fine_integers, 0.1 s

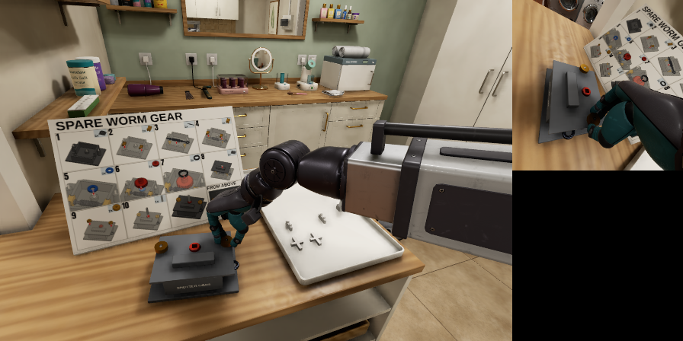R 349 546 908, -1 -1 -100, 42 91 -1, 17, tips 14 30 121, 24 63 123, 6 61 123, -8 29 70, -16 30 60. Base. Camera -37 476 1297, 87 3 -50, 6 -100 4
34900,54594,90819,-6759,-30579,194,1709,1401,2953,12132,2405,6254,12286,572,6071,12265,-834,2885,6965,-1621,2980,5974,0,0,0

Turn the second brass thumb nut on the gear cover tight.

34781,54557,90873,-13116,-28497,71,221,1704,4127,11766,2269,5520,12154,555,5413,11992,-834,2785,6565,-1621,3080,5874,-4,-1,1
